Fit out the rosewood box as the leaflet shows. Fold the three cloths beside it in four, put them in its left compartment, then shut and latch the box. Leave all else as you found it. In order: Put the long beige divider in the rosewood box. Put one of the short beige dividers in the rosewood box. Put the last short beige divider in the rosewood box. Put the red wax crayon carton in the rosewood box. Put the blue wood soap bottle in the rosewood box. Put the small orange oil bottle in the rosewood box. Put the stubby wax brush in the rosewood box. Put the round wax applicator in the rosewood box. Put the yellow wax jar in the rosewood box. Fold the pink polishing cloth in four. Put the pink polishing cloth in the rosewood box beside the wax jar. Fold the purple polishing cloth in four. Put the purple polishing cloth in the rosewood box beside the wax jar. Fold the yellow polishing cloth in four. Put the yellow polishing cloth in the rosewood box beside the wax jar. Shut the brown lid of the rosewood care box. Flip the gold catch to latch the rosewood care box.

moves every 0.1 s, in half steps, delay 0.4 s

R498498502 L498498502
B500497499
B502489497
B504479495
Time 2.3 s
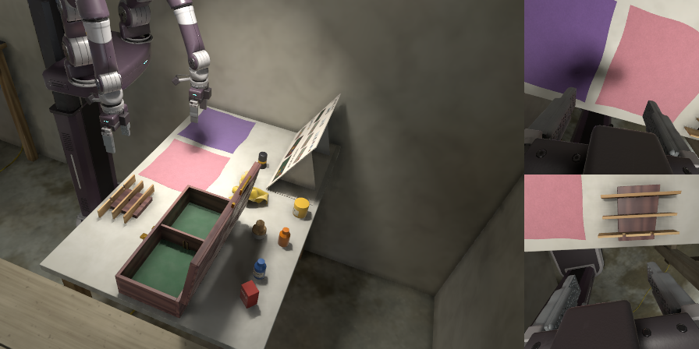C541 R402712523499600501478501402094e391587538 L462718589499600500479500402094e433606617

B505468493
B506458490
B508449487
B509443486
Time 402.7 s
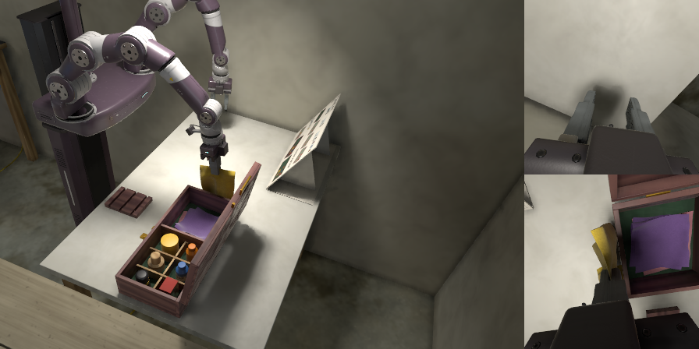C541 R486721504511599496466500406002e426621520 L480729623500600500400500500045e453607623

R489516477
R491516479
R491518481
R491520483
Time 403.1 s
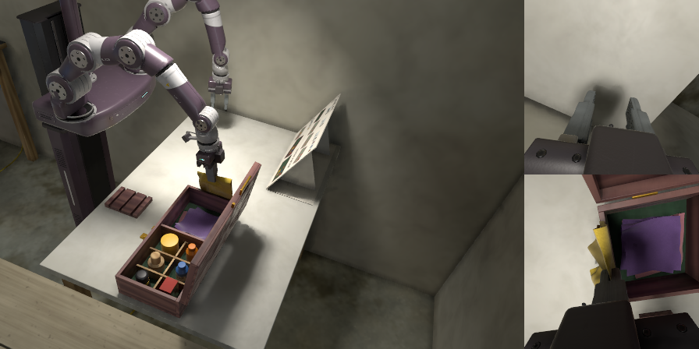C541 R484724498511599496466500406002e426622516 L480729623500600500400500500045e453607623

R491520481
R491518481498502498500
R489518483
R492518485
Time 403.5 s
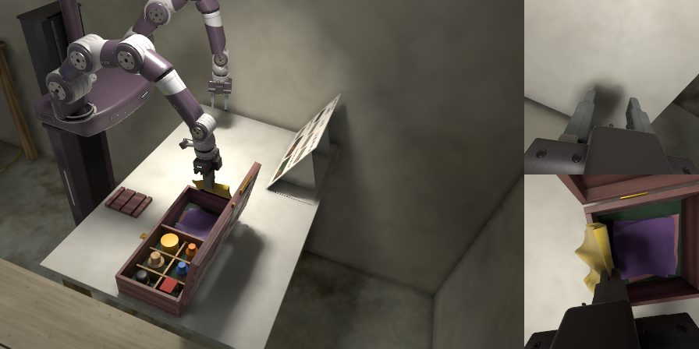C541 R482728494511599496465500406002e427625514 L480729623500600500400500500045e453607623

R491518483
R491518483
R492516485
R492516485
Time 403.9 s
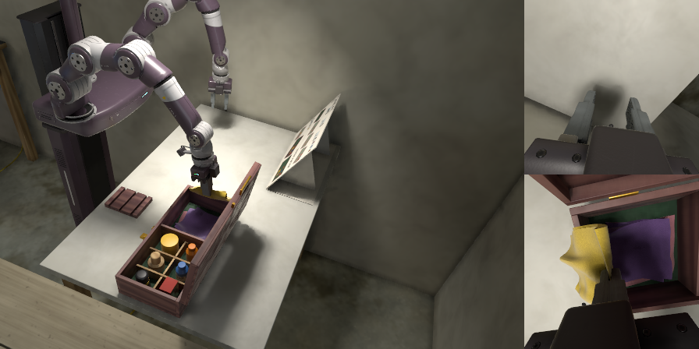C541 R481733490512599495465500406002e427627511 L480729623500600500400500500045e453607623

R492516485
R492516487
R494514489
R497508490
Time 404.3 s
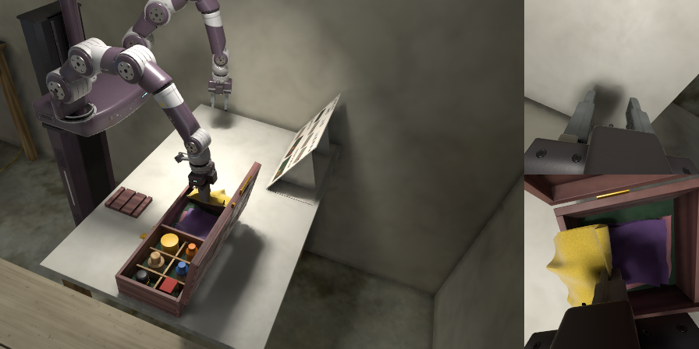C541 R480737487512599495465500406002e428630509 L480729623500600500400500500045e453607623

R497504492
hold
hold
hold
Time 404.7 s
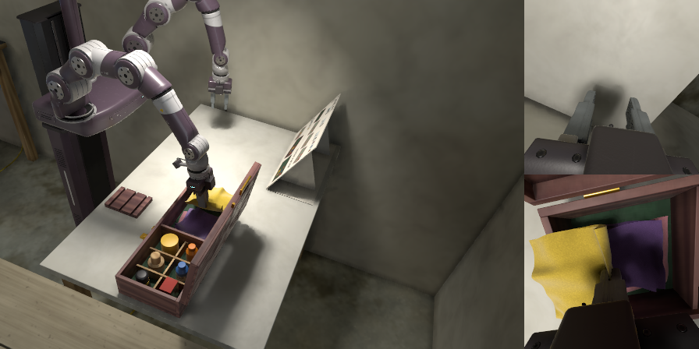C541 R478740484511599495465500406002e428633507 L480729623500600500400500500045e453607623

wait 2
R498498498
R495498497
R495500493
R495500491
R495500491
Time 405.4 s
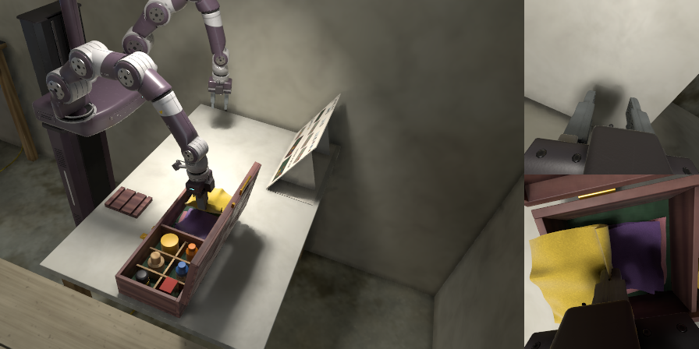C541 R478741483512599495465499406002e428633506 L480729623500600500400500500045e453607623

R493500491
R493500493
R495500493
R495500491
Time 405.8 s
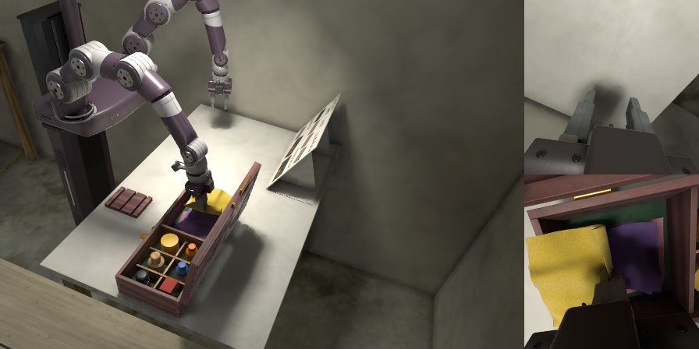C541 R478741482512599495465500406002e428633505 L480729623500600500400500500045e453607623

R494500489
R495498491
R495498491
R495498491
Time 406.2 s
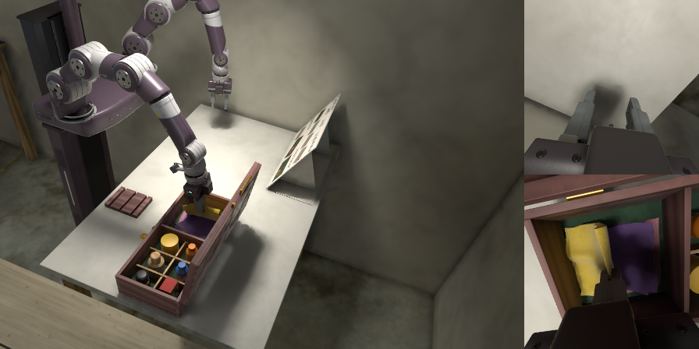C541 R477742480512599495465500406002e427634504 L480729623500600500400500500045e453607623

R495500491
R495500493
hold
R496498499
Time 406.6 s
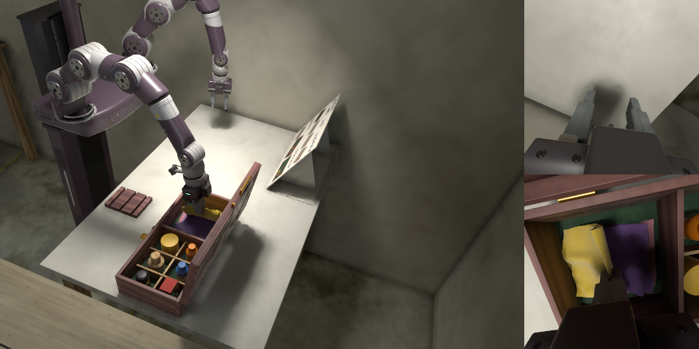C541 R476742478512599495465500406002e427634503 L480729623500600500400500500045e453607623

hold
hold
hold
R498500498504500501500
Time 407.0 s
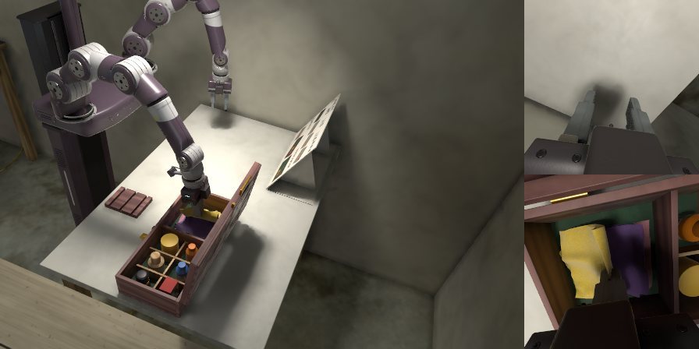C541 R476742476512599495465500406002e427634502 L480729623500600500400500500045e453607623

R497502494507498503500
R495506491509498505500
R492510489513500504500
R494508489513500504500
R492508489515500504500
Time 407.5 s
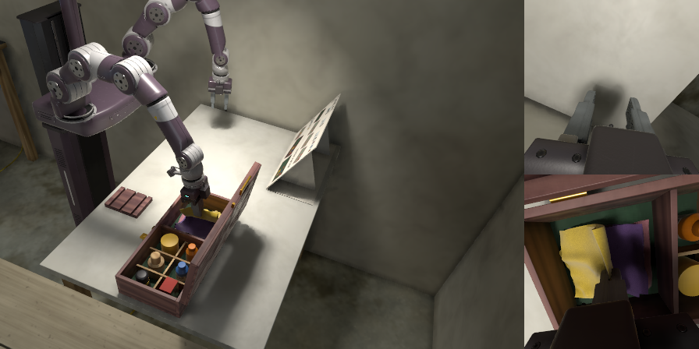C541 R475742476511599496465500406002e426635502 L480729623500600500400500500045e453607623

R493508491515500504500
R493510491512498502500
R494508489510498500500
R495508491510500499500
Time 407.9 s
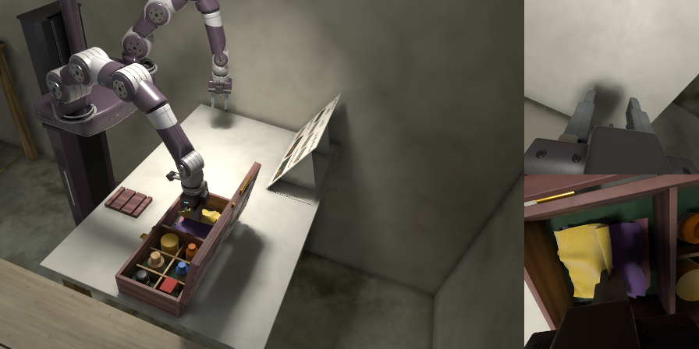C541 R474744474508600504465507406002e427639498 L480729623500600500400500501045e453607623

R493510491510500497500
R495510491507500495500
R493508491508500497500
R495506493508500497500
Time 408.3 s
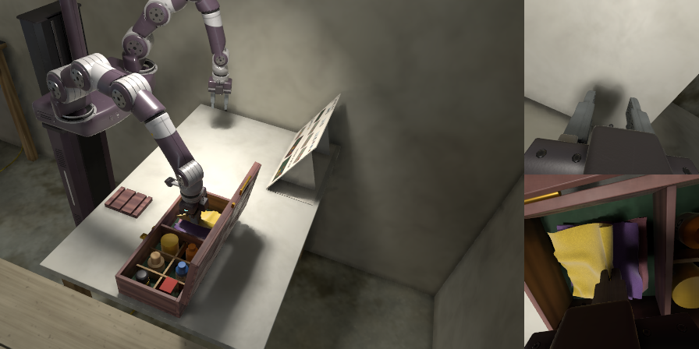C541 R474746472506599514466515407002e427644493 L480729623500600500400500500045e453607623

R495506495508500497500
R495504495
hold
R498500500502500500500
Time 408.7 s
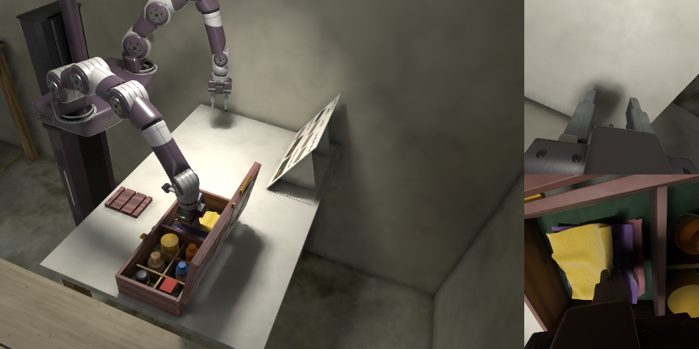C541 R472749469508598520466521408002e426647490 L480729623500600500400500500045e453607623

hold
hold
hold
hold
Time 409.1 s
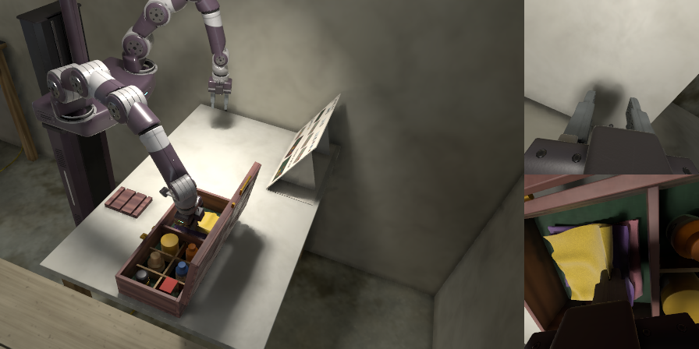C541 R472750468509597523466525409002e425649488 L480729623500600500400500500045e453607623

R498498502
hold
R498498502
hold
hold
R498496502500500500532
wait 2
R498498500
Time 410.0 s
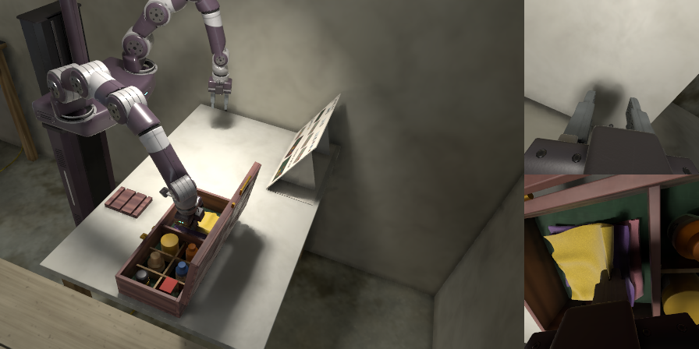C541 R472750469509597524467526409002e425650488 L480729623500600500400500500045e453607623

hold
R498496500
R498494500
R498494498
R496494499
R496490499
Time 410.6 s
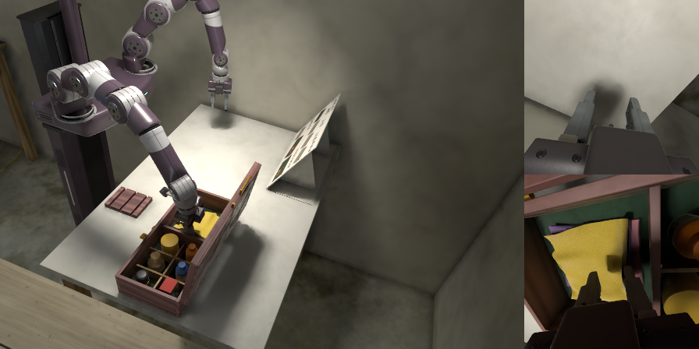C541 R472750469509597524467526409034e425650488 L480729623500600500400500500045e453607623

R498482500
R498476500
R498470498
R498466498498502498500
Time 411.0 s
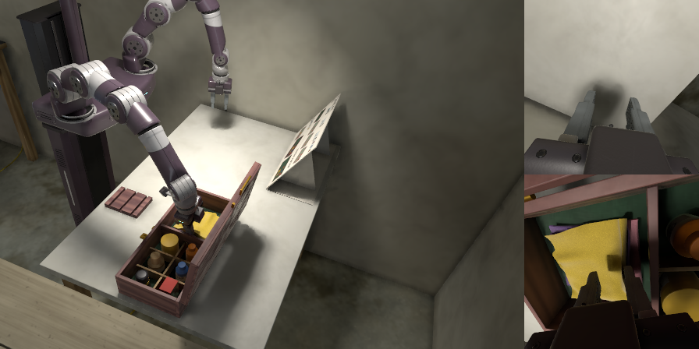C541 R472749468509597524467526409034e425649488 L480729623500600500400500500045e453607623

R498462502493502497500
R499454508485500496500
R502444512479500495500
R502438516477502493500
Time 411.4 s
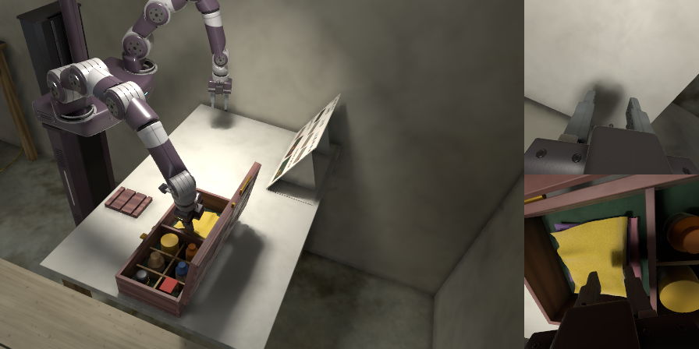C541 R472745468509597524467526409034e424646488 L480729623500600500400500500045e453607623

R502438516474502492500
R502440516474502492500
R504446514479502493500
R503458510483502494500
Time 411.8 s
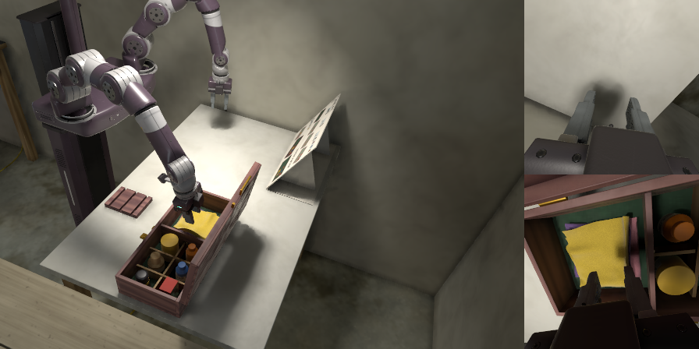C541 R472736469512598515466518408034e422635493 L480729623499600500400499500045e453607623

R501476506490500498500
R499488504
R498496502500500500500
hold
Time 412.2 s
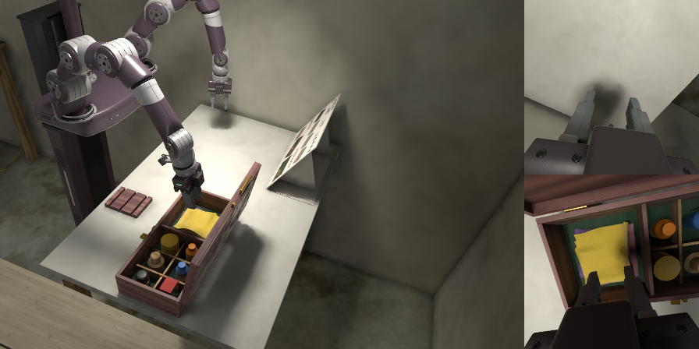C541 R473724472518598497465504406034e418621502 L480729623499600500400499500045e453607623

hold
hold
hold
R498492500e502494498 L498492500e500494500
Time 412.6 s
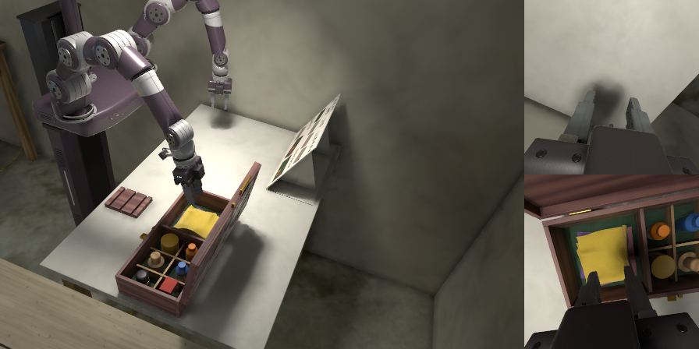C541 R473721473520598492465500406034e417618504 L480729623500600500400500501045e453607623

R498480500e502482498 L498480500e500482500
R498466500e502470500 L498466500e502468500
R496456501e502460500 L498456500e500458500
R496446501e498454500 L498448500e496452499
R498448500e498454500 L498448500e494452499
R498452500e500458500 L498452500e498456500
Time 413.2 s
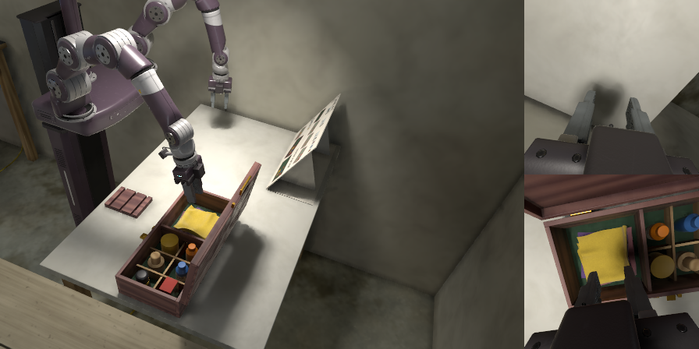C541 R473719473520598493465500406034e417617504 L480727623500600500400500500045e453606623

R498458500e502460500 L498456502e500458500
R500454500e502460500 L498456502e500458500
R498458500e502460500 L498458500e502460500
R498458500e502460500 L498458500e502460498
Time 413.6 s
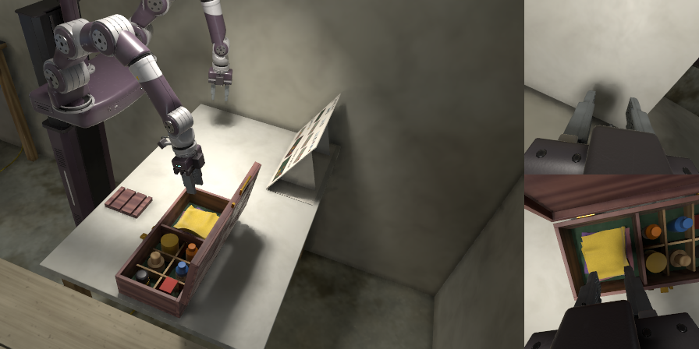C541 R473709473520598492465500406034e416607505 L480717623500600500400500500045e452596623

R498458500e502460500 L498458500e502460498
R498456500e500460500 L498456500e502458500
R498454502e500458500 L498456500e502456500
R498454500e502458500 L496456501e502458500
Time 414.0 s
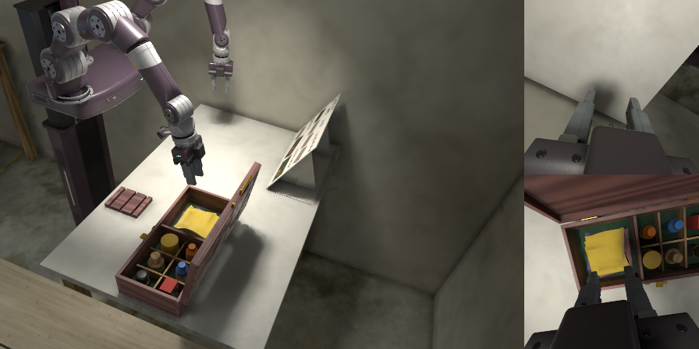C541 R473700473520598493465500406034e416598505 L480708623500600500400500501045e452587623

R496456501e502458500 L498456500e502458500
R496456501e502458500 L498456500e502458500
R498462500e504462499 L498460500e506462499
R498472500e508470497 L498472500e510470499
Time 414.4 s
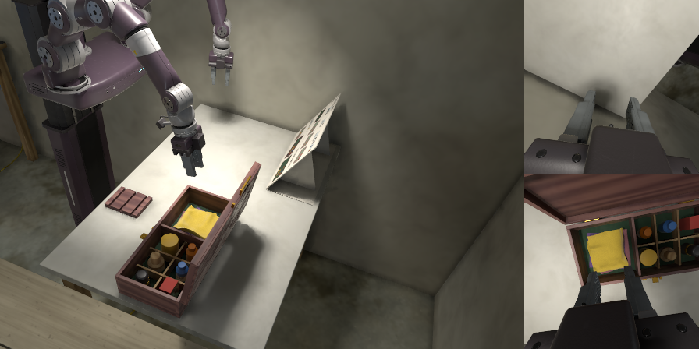C541 R473691473520598493465500406034e416590505 L480699623500600500400500501045e452578623

R498484500 L498486500e508484499
hold
hold
hold
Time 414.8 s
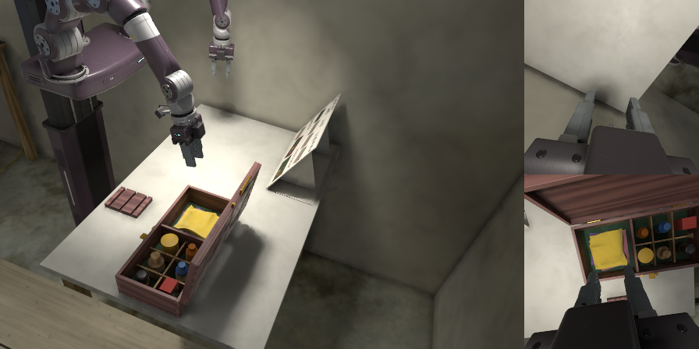C541 R473682473520598493465500406034e416581504 L480690623500600500400500501045e452570623

hold
R500498500497502496540
R506498499497506492540
R514496496494510485540
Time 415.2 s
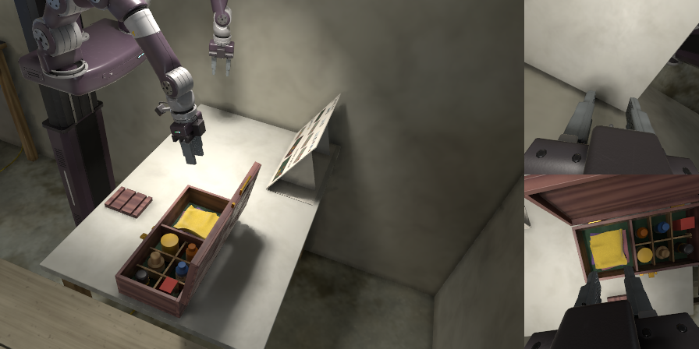C541 R473681472520598493465500406034e417578504 L480689623499600500400499501045e454568623

R519496491491512479525
R521494489488514475500
R523494489488514473500
R530496487486512472500
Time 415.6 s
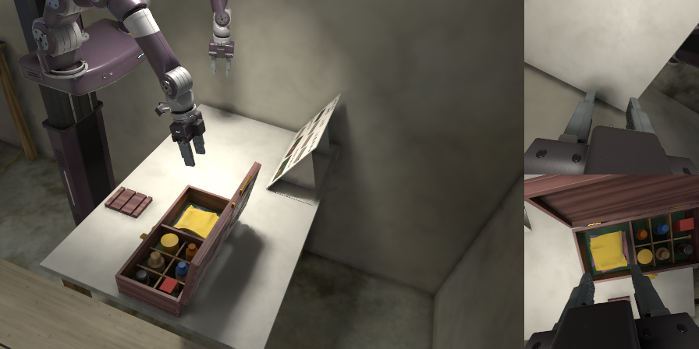C541 R474681472522597491463500407067e417578504 L480689623500600500400500500045e453568623

R536498484486508472500
R544500481483504470500
R549500478483500470500
R552500480483498470500
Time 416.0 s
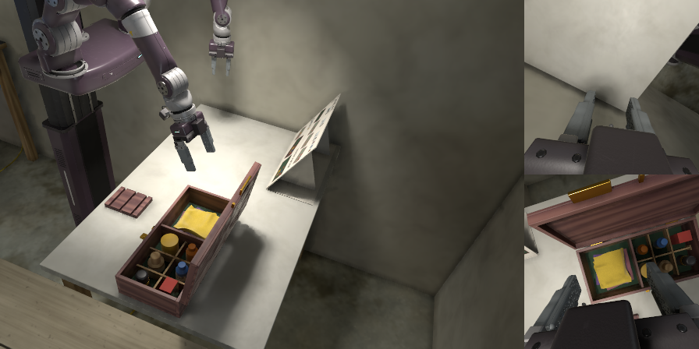C541 R479680470536591481455500411092e416578506 L480689623500600500400500500045e453568623

R550498480486496472500
R548498481486492474500
R546496481489488477500
R542496484491484481500
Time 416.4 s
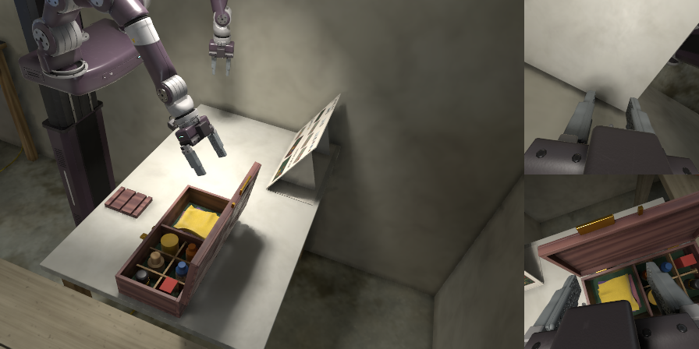C541 R488681466553580470451499413092e417582506 L480689623500600500400500500045e453568623

R536496486494484485500
R525498490497486490500
R515496494497490494500
hold
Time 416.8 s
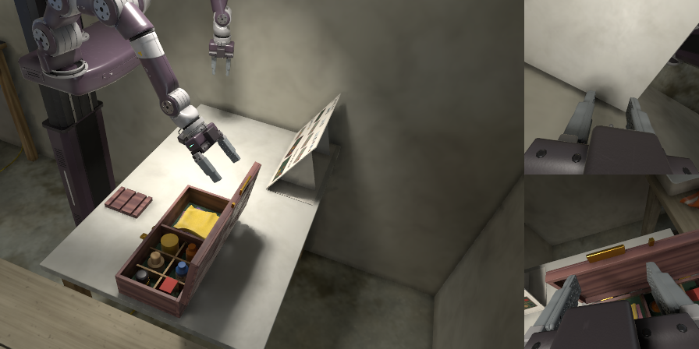C541 R499681462567566466456500410092e421589504 L480689623500600500400500501045e453568623

hold
R498496500500500498500
hold
R498498500
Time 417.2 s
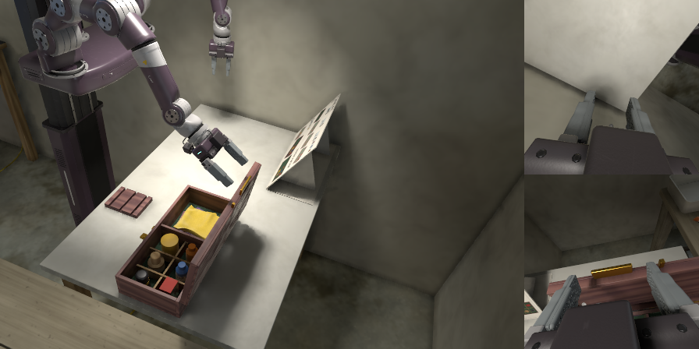C541 R505681460575560472464500407092e422593500 L480689623500600500400500500045e453568623

hold
hold
R502504500500500500492
R508510497
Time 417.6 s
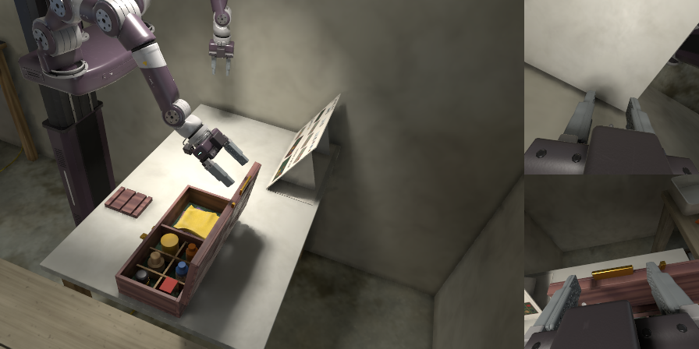C541 R505681460576559472465500406092e422593500 L480689623500600500400500500045e453568623

R514518496
R518522495
R519522493
R517520493
R514514496
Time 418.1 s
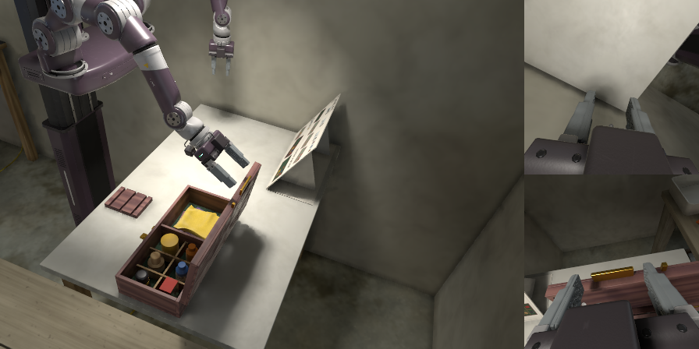C541 R507682459576559472465500406084e423595500 L480689623500600500400500500045e453568623

R512508496
R508502497
R504502497
hold
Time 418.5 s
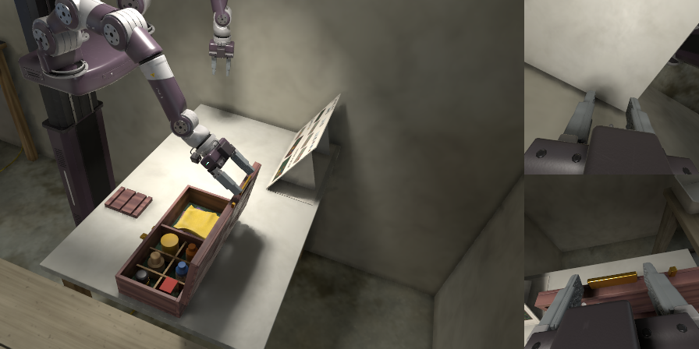C541 R511687458576559472465500406084e426601499 L480689623500600500400500501045e453568623

hold
R498498500
hold
R498498502500500500494
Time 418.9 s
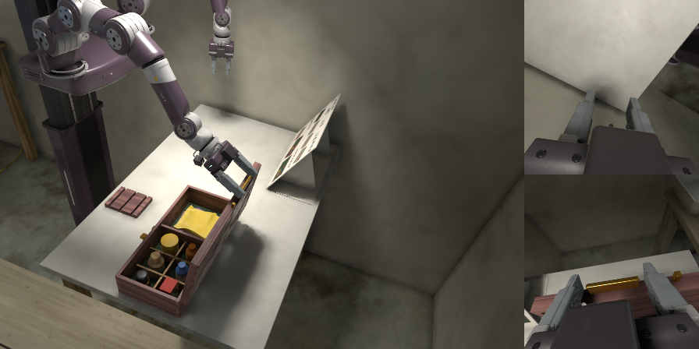C541 R513688457576559472465500406084e427604498 L480689623500600500400500500045e453567623

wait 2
R496498501500500500494
hold
R498498500500500500494
hold
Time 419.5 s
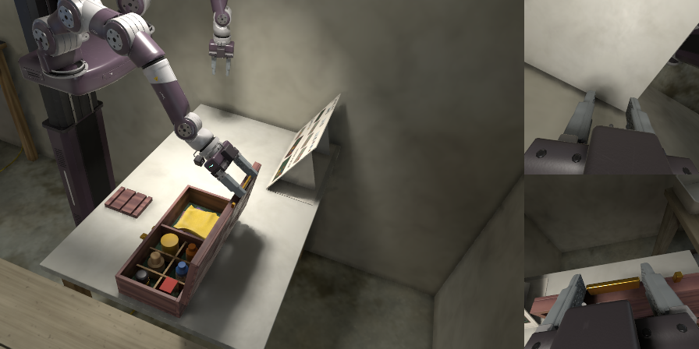C541 R513688457576559472465500406078e428604498 L480689623500600500400500500045e453568623

R498498500500500498494
hold
hold
R498498500500500500500
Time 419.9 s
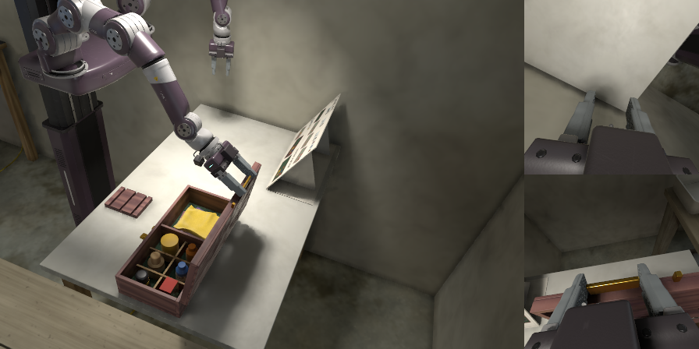C541 R513689457576559472465500406070e428604498 L480689623500600500400500500045e453568623

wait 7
R494496503
R488496504
R479494507
R469492511500500500500
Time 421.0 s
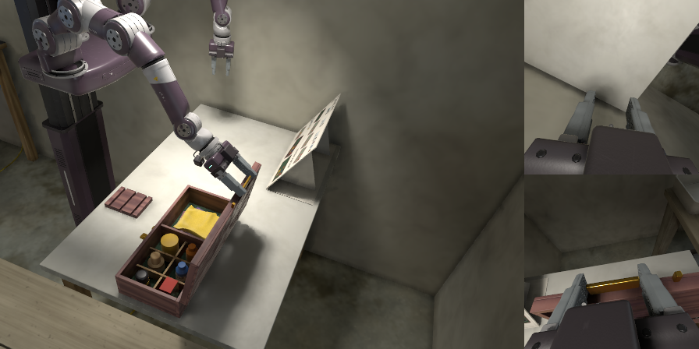C541 R513688457576559472465500406070e428604498 L480689623500600500400500500045e453568623

R466492513500500500500
R466492513500500500500
R466494513500500500500
R468496513
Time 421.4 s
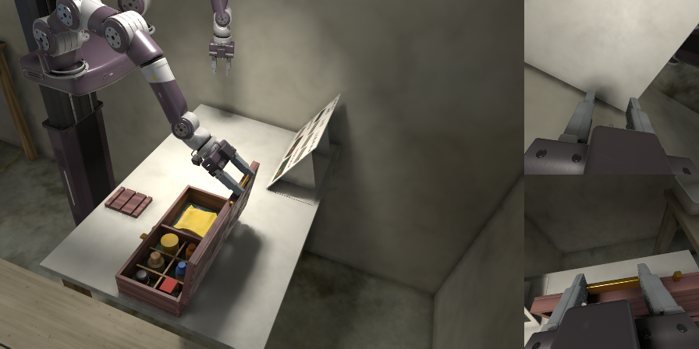C541 R511688458576558472465500406070e427603499 L480689623499600500400499500045e453567623

R468496513500500500500 L498498502
R467498511500500500500
R465498511500500500500
R465500511500500500500
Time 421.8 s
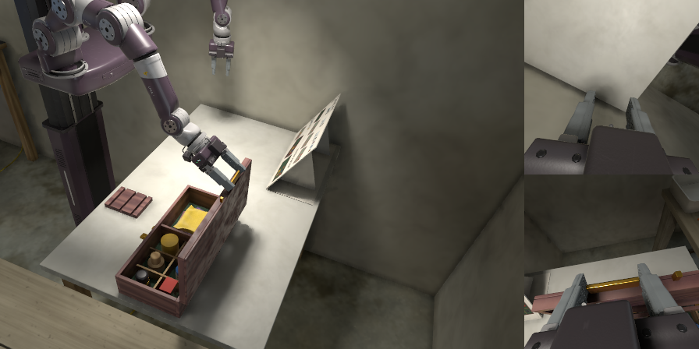C541 R504687461577557471465500406070e424598499 L480689623499600500400499500045e453567623

R467502511500500500500
R469502511500500500500
R469502511500500500500
R469504511500500500500e497492496 Le502502498
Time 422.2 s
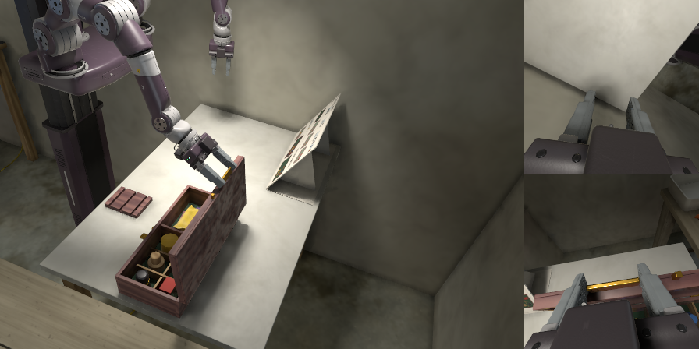C541 R497687463578556471465500406070e421596500 L480689623499600500400499500045e453567623

R475504508500500500500
R483502507500500500500
R490500503
hold
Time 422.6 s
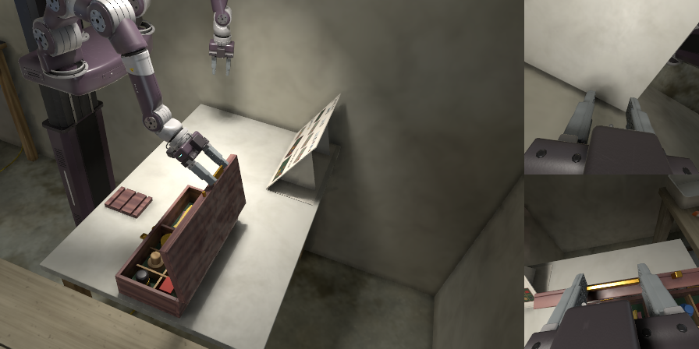C541 R491687466578555471465500406070e419594500 L480689623499600500400499500045e453567623

hold
R492500501
R486502504
R477504508500500500500
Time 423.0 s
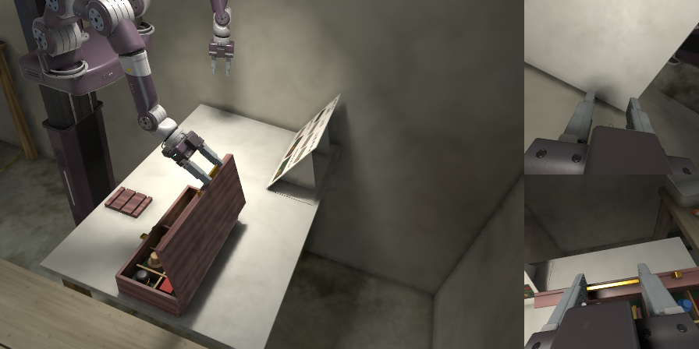C541 R488688467579554471465500406070e418593500 L480689623500600500400500501045e453567623

R469508511500500500500
R465510511500500498492
R467512511
R467512511500500500500
R467514511500500500500
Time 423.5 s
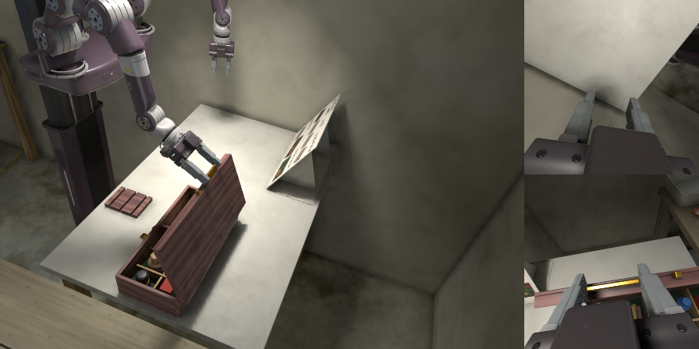C541 R486689467579554471465500406070e418593500 L480689623499600500400499501045e453568623

R467516511
R469516511500500500500
R469518511500500498500
R469520511
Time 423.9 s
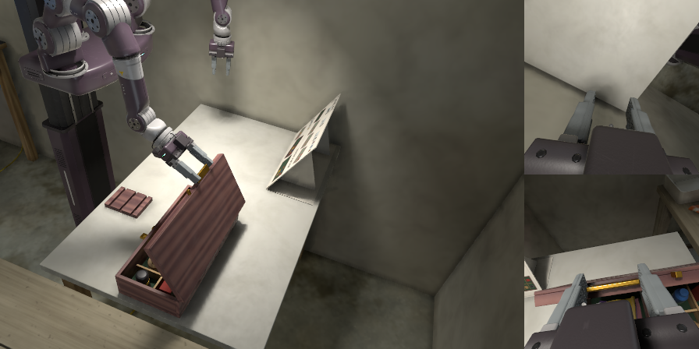C541 R480691470580553470465500406070e416594499 L480689623499600500400499500045e453567623

R469520511500500500500
R471520510500500500500
R471522508
R471522508500500500500
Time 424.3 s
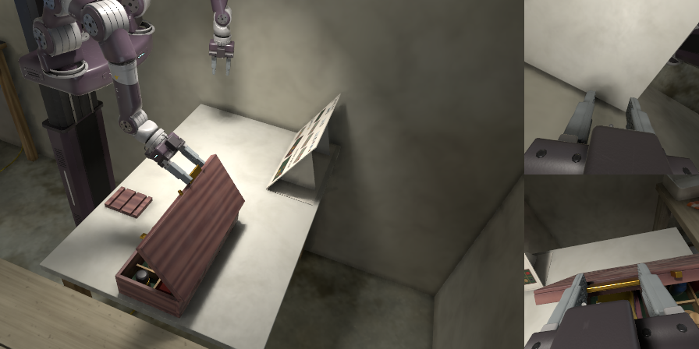C541 R473695472580551470465500406070e415597498 L480689623499600500400499500045e453567623

R473524508
R475524508500500498500
R475526508
R475526508
